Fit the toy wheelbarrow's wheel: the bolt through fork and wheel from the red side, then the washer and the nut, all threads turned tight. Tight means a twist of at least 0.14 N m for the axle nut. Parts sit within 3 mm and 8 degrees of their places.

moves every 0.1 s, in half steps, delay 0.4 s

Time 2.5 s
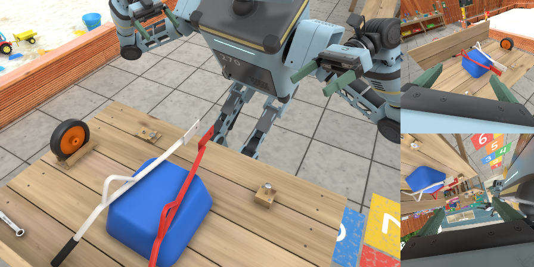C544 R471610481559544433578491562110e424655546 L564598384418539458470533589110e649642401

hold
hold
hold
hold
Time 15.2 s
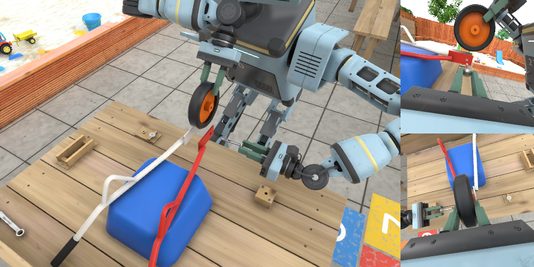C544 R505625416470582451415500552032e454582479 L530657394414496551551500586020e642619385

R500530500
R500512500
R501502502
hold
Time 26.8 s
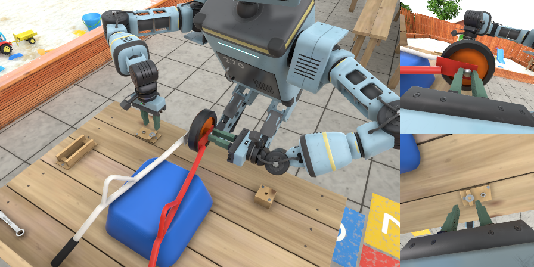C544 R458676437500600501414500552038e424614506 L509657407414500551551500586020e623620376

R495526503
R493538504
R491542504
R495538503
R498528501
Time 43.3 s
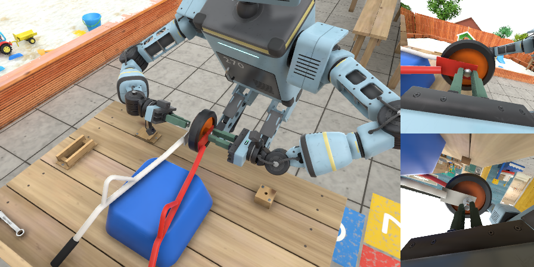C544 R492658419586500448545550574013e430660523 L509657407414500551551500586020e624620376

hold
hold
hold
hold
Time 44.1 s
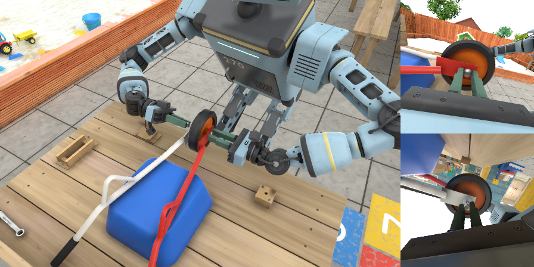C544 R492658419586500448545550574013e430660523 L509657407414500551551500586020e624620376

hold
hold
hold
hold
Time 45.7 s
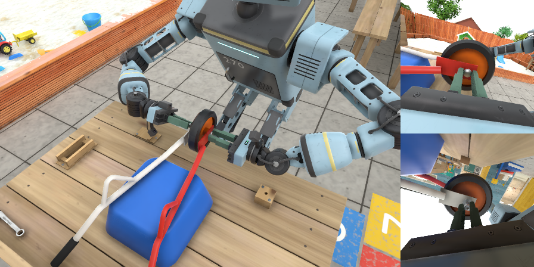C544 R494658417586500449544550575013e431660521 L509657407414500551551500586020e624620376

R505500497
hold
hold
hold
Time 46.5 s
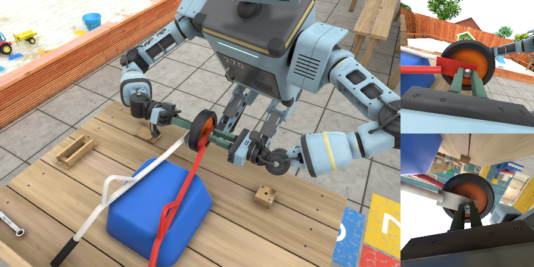C544 R496658416586500449544550575013e432660519 L509657407414500551551500586020e624620376

R502500499600502441500e483458492
R502500499602502440500
R502500499602500440500
R502500499601500443500
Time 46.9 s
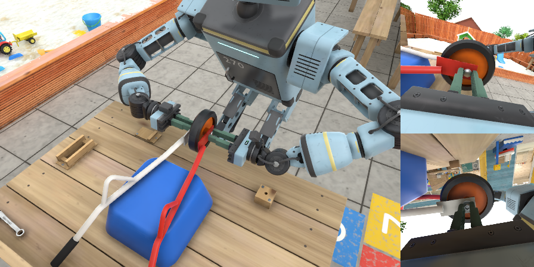C544 R496658416587500450550495587013e429654518 L509657407414500551551500586020e624620376

R502500499601500443500e490456485
R502500499600502441500
R502502499602502440500
R502502499603500442500e495454482
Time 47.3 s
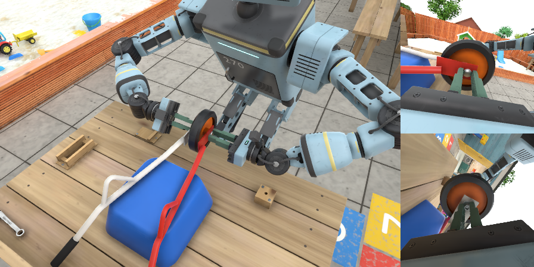C544 R497658416587500450530420552013e425646516 L509657407414500551551500586020e624620376

R502502499601500443500
R502502499601500443500
R502504499600500441500e500456481
R502504499600500441500
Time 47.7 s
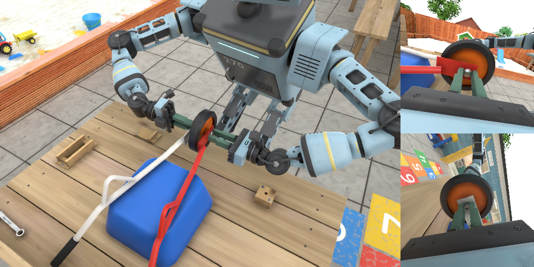C544 R497658416586500450488403480013e424637514 L509657407414500551551500586020e624620376

R503504501603500442500
R504504499603500442500
R504504499603500442500e510454472
R504504499601500443500
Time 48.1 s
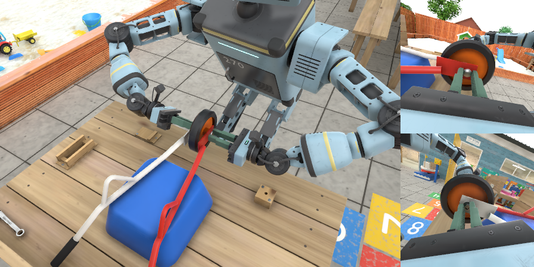C544 R496658416587500450455456422013e423628510 L509657407414500551551500586020e624620376

R506504501601500443500
R506504501600498441500
R506502501602498440500e518458469
R506502501603498442500
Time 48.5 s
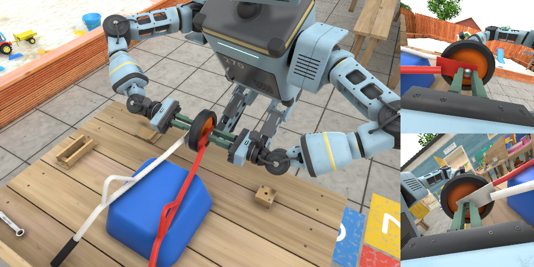C544 R496658416586500450454542421013e424619506 L509657407414500551551500586020e624620376

R506502501603500442500
R506502501594500446500
R506502501557498467500
R506500501521498488500
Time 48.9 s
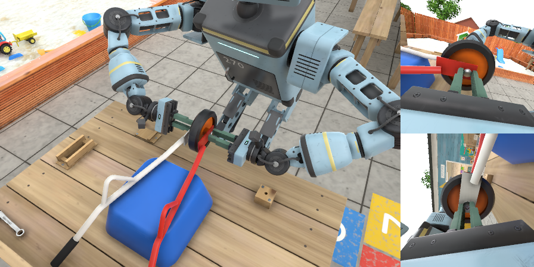C544 R496658416586500450487596477013e427610501 L509657407414500551551500586020e624620376

hold
hold
hold
hold
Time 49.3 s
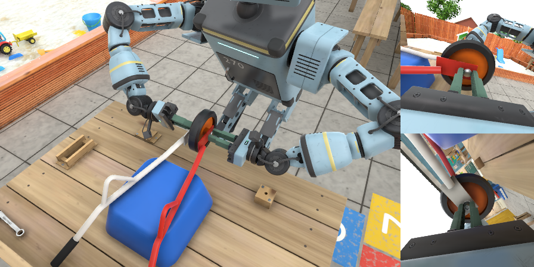C544 R496658416586500449522590539013e430605497 L509657407414500551551500586020e624620376

hold
hold
hold
hold
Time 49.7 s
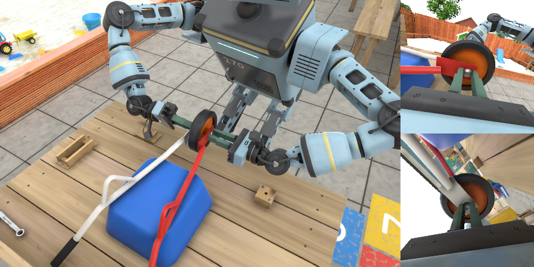C544 R496658416586501449523588540013e430605497 L509657407414500551551500586020e624620376

hold
R499500503
R493500504
hold
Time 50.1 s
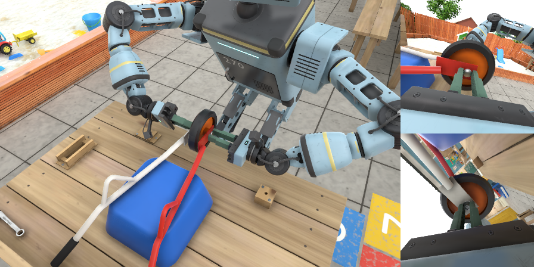C544 R496658416586501449523589540013e430605497 L509657407414500551551500586020e624620376

hold
hold
L502500499500500500510
hold
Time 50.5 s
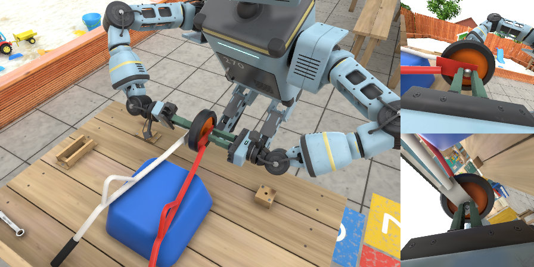C544 R496658416586501450523589540013e430605497 L509657407414500551551500586020e623620376

hold
R497500502
R498500501500500500507
hold
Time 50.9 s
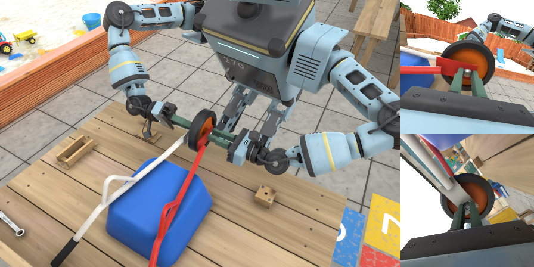C544 R496658416586501450523589540013e430605497 L508657407414500551551500586024e623620376

hold
hold
R502500499493500504500e493508504 L503500498
R502500499460498524500e478544531 L513500494
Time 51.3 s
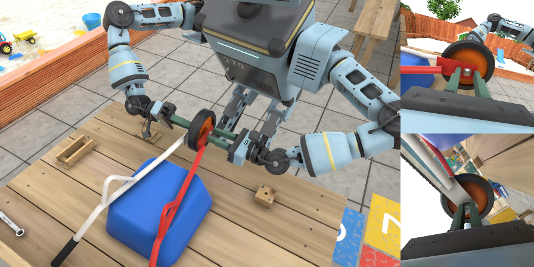C544 R495658416586501450523589540013e429605497 L509657407414500551551500586030e623620376

R502500499423498543500 L524498486496500498500
R497500499406500554500 L536492479478498493500
R500502500406500554500 L545484478461494488500
R500500500413500550500 L542478480451494484500e561452531
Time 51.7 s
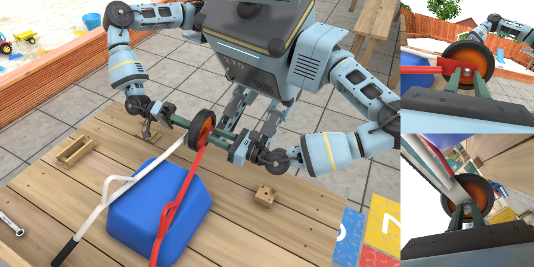C544 R495658416586501450522590539020e429605498 L509657407414500551551500586030e624620376

R500500500420500546500 L532478486450498482500e550454529
R500500500426500544500 L526478488452500481500e534450526
R500502500431500541500 L526480488454500480500e524446525
R500498500431500541500 L526476488454502480500e519438526
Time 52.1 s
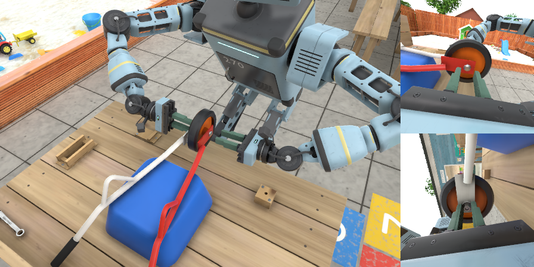C544 R495658416587501450486596477020e425616505 L516655403413512548549511586030e633614380

R500498500428500543500 L527474487452506479500e510430527
R500500500421498547500 L532474486447510475500e505424530
R501500502413498550500 L532476484450510475500e501430531
R500500500408500553500 L524480486462508479500e498442526
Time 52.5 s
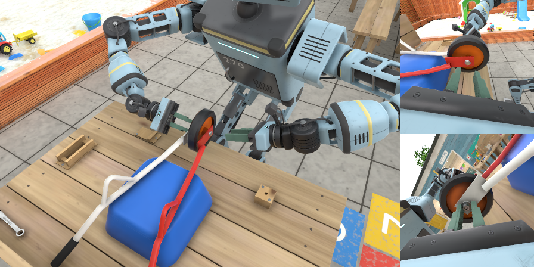C544 R495658416587501450460560431020e423623508 L523651400416540538551534579030e641603386

R500502500405500555500 L516488492478506485500e495458518
R500500500403500557500 L507494496491502494500e496480508
R500500500405500555500
R502500499405500555500
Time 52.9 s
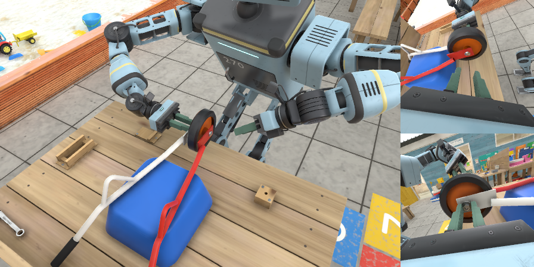C544 R496658416587501450450495413020e423630511 L529645397427564523562550560030e643589392

R502500499405500555500
R500500500405498555500
R500500500405498555500
R500500500405500555500e510534508
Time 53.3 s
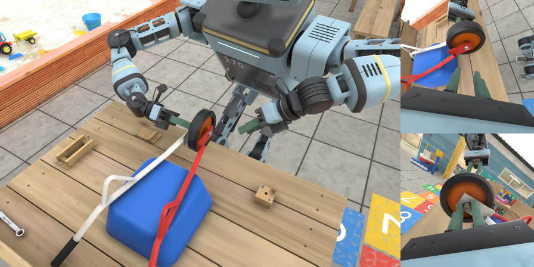C544 R496658416587501450469422445020e424638515 L532643395431571517567552553030e643583395

R501500502405500555500
R501500502405500555500
R502500499403500557500
R502500499405498555500
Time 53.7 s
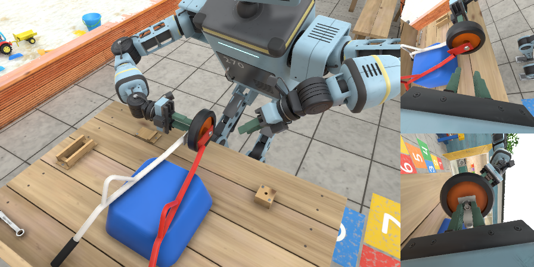C544 R496658416587501450508401513020e426648517 L532643395431571517567552553030e643583395

R500500500405498555500e518532502
R500500500403500557500
R500500500405500555500
R501502502405500555500
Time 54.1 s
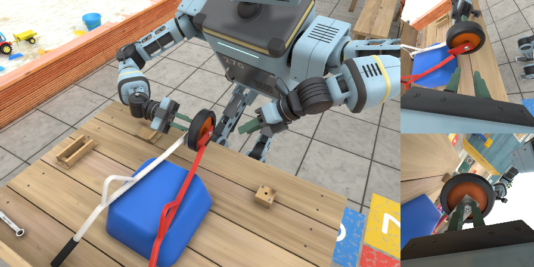C544 R496658416586501450542445572020e429656518 L531643396431571517567552554030e643584395

R502500499403500557500e522532500
R502500499405498555500
R500500500423498546500
R500500500460500524500
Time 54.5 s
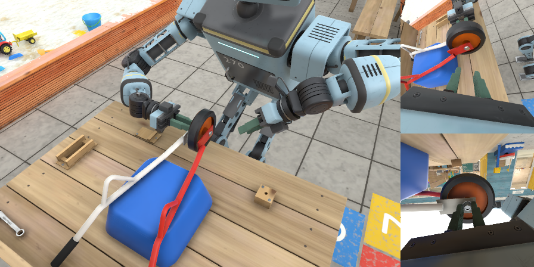C544 R496658416587501450548525584020e434663519 L531643395431571517567552553030e643583395

hold
R500500500
R500500500500500500500
hold
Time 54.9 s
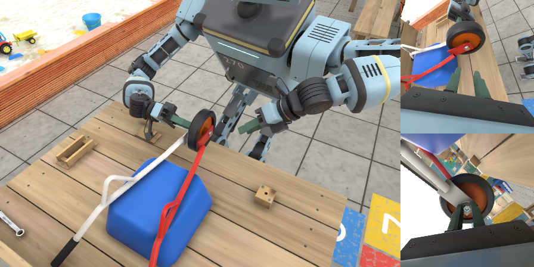C544 R496658416587501450525586544020e439670519 L532643395431571517567552554030e643584395

R500500500
hold
hold
R500500500500500500487
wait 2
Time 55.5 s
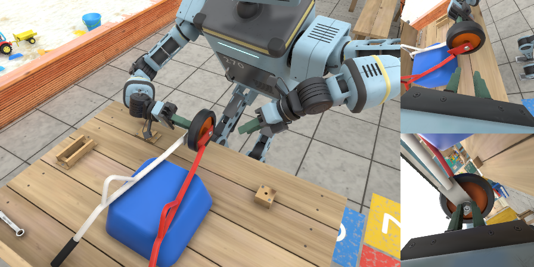C544 R496658416587501450523589540020e439671519 L531643395431571517567552553030e643584395

hold
R500502500519500490500
R500500500557500467500
R500500500586500448500e477468501
R499500498597500443500
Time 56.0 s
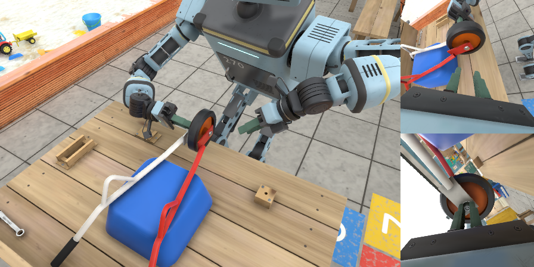C544 R496658416587501450523589540012e439671519 L531643395431571517567552553030e643584395

R499500498598500445500
R499500498598502445500
R499500498597502443500
R499500498599502442500e476460497
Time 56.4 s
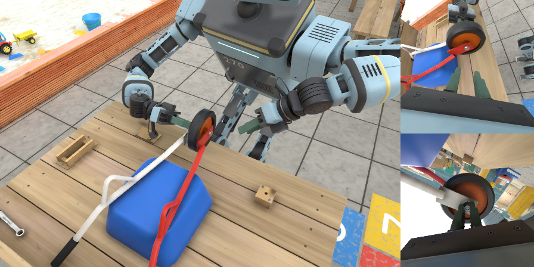C544 R496658416587500450542553574012e436667519 L531643396431571517567552553030e643583395

R497500499599502442500
R497500499598502445500
R499500498598502445500
R499500498598502445500
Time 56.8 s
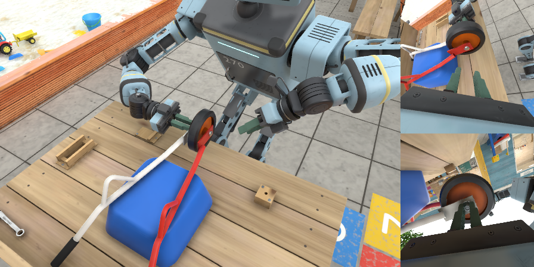C544 R496658416587500451547471583012e432660518 L531643396431571517567552553030e643583395

R499500498597502443500e485456491
R499500498597502443500
R499500498600502444500
R499502498600502444500
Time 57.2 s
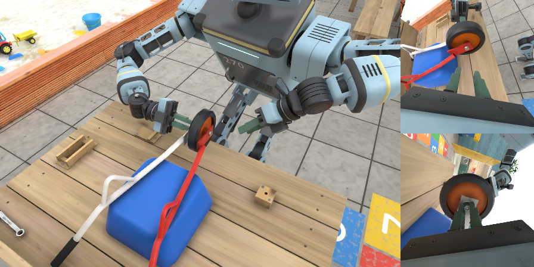C544 R496658416587500451520409535012e427651517 L531643396431571517567552553030e643584395

R499502498597502443500
R499502498597500443500
R499502498598500445500e495454484
R499502498598502445500
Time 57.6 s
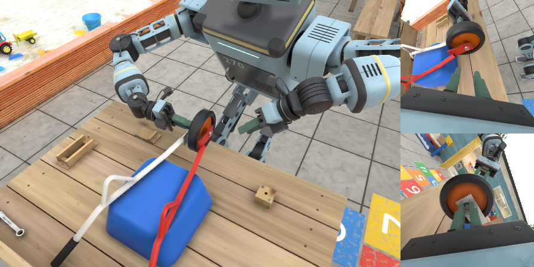C544 R496658416587500450479409463012e425643515 L532643396431571517567552553030e643584395

R499502498598502445500
R500502500599502442500
R500502500597502443500e503458479
R500502500597500443500
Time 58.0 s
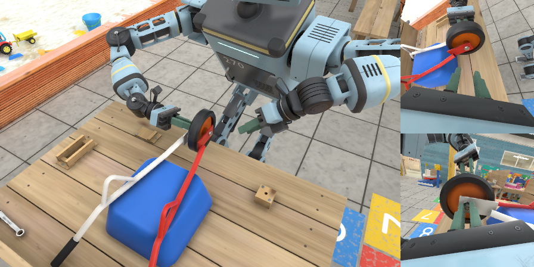C544 R496658416587500450453471417012e423634512 L532643396431571517567552553030e643584395

R500502500597500443500
R500502500600500444500
R500502500598502445500
R500502500598502445500
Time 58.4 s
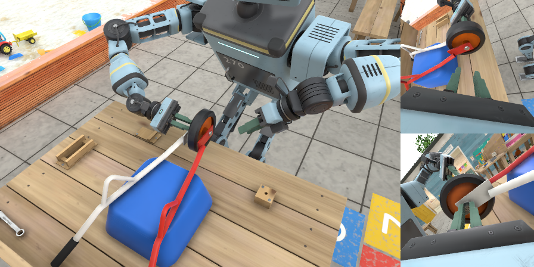C544 R496658416587500450458553427012e423625509 L532643396431571517567552553030e643584395

R500502500599500442500e512458478
R500500500599500442500
R501500497581500456500
R501500497541500478500
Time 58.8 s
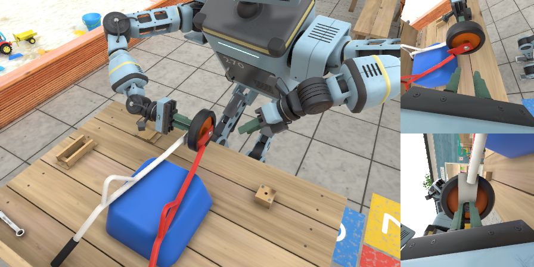C544 R496658416587500450492599486012e425617505 L532643396431571517567552553030e643583395

R500500500511502495500
hold
hold
hold
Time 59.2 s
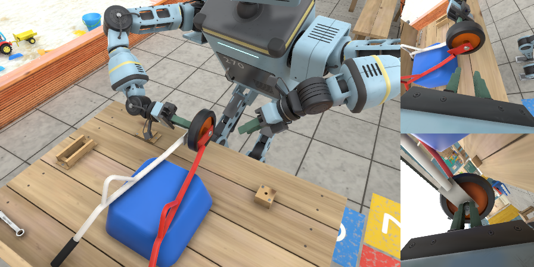C544 R496658416587500451526584547012e427609500 L532643396431571517567552553030e643584395

R500500500500500500510
R500500500500500500508
hold
hold
R500500500481500510500
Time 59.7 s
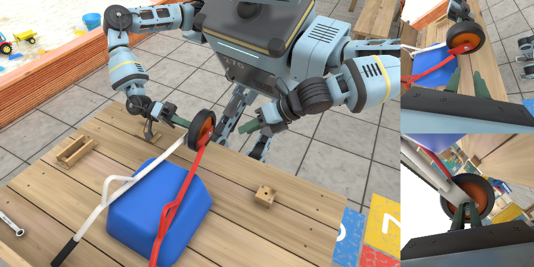C544 R496658416587501450527583548012e427609500 L531643396431571517567552553030e643584395

R496500501443500533500
R494500502416500551500e489524519
R497500502406500554500
R500500500405498555500
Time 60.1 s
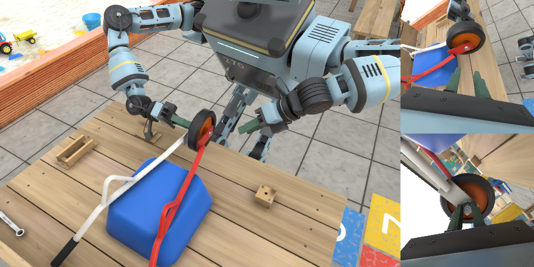C544 R496658416587501450527583548020e427609500 L531643395431571517567552553030e643584395

R500502500403498557500
R500500500403500557500
R500500500405500555500e493534522
R500500500405500555500
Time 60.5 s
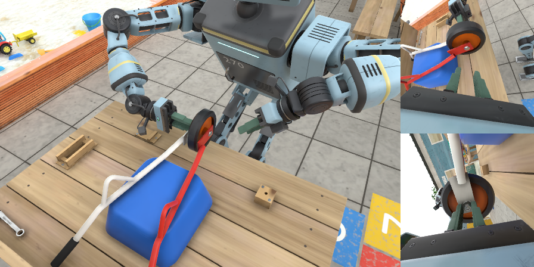C544 R495658416586500450497600496020e425614504 L531643396431571517567552553030e643583395

R500500500405500555500
R500500500405500555500
R500500500405498555500e500532514
R500500500403500557500
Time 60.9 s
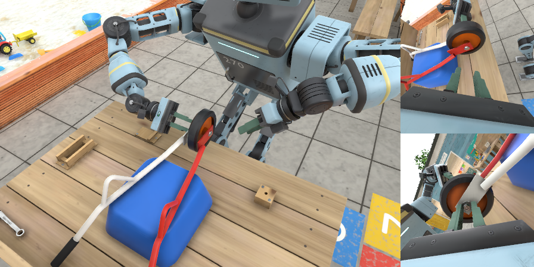C544 R495658416587500450461563433020e423623508 L531643396431571517567552553030e643584395

R500500500405500555500
R500500500405500555500
R500500500403500557500
R500500500405500555500e507534510
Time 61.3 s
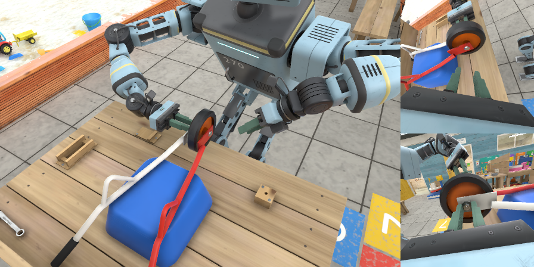C544 R496658416587500450451485414020e423631512 L531643396431571517567552553030e643584395

R500500500406500554500
R500500500405500555500
R501500502403500557500
R501500502403498557500
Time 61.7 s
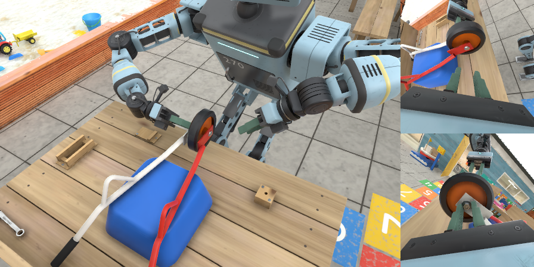C544 R496658416587500450473416453020e424640515 L531643395431571517567552553030e643584395

R500500500405498555500e513534506
R500500500405500555500
R500500500403500557500
R500500500405500555500
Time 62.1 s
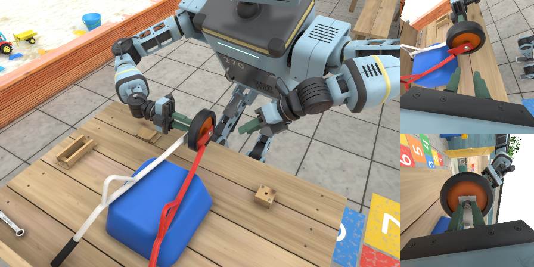C544 R496658416586500450513403522020e426648517 L531643395431571517567552554030e643584395

R500500500405500555500e519534504
R502500499405500555500
R500500500403500557500
R500502500405500555500
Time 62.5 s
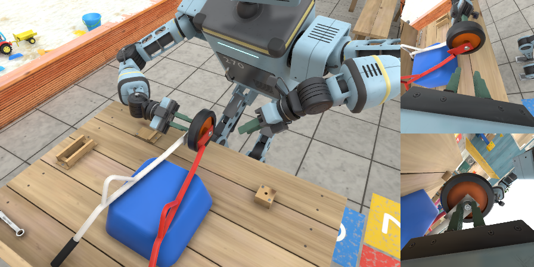C544 R496658416587501450545455577020e430657519 L531643395431571517567552553030e643584395

R501500502405498555500e521530498
R500500500423498546500
R500500500460500524500
R500500500490500507500
